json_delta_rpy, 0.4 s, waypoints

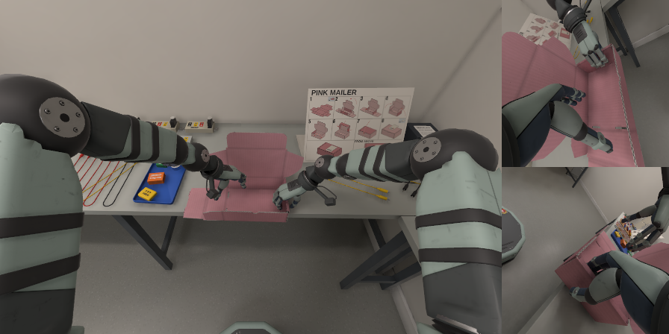R 512 -121 842, 0 0 -100, -7 100 0, 27, tips 13 20 105, 17 59 105, 4 60 105, -10 60 102. L 521 64 916, -6 9 -99, -57 81 11, 81, tips 12 11 103, 18 -89 104, 3 -90 105, -11 -90 102. Base. Head 0 47. Camera 136 0 1447, 68 0 -74, 0 -100 0

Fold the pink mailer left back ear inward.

{"right": {"position": {"x": 6.0, "y": 14.7, "z": 48.4}, "rotation": {"roll": 0.0, "pitch": 0.0, "yaw": -7.9}, "grip": 0.68, "thumb": {"thumb_x": 0.0, "thumb_y": -13.7, "thumb_z": 0.0}, "index": {"index_x": 0.0, "index_y": 13.1, "index_z": 0.0}, "middle": {"middle_x": 0.0, "middle_y": 13.0, "middle_z": 0.0}, "ring": {"ring_x": 0.0, "ring_y": 13.2, "ring_z": 0.0}}, "left": {"position": {"x": 16.8, "y": 93.7, "z": -13.3}, "rotation": {"roll": -1.5, "pitch": -0.7, "yaw": -7.4}, "thumb": {"thumb_x": -0.1, "thumb_y": 0.2, "thumb_z": 0.3}, "index": {"index_x": 0.2, "index_y": 0.7, "index_z": -0.4}, "middle": {"middle_x": 0.0, "middle_y": 0.2, "middle_z": 0.0}}, "base": {"forward": 0.1, "left": -0.1, "turn_left": 0.0}}
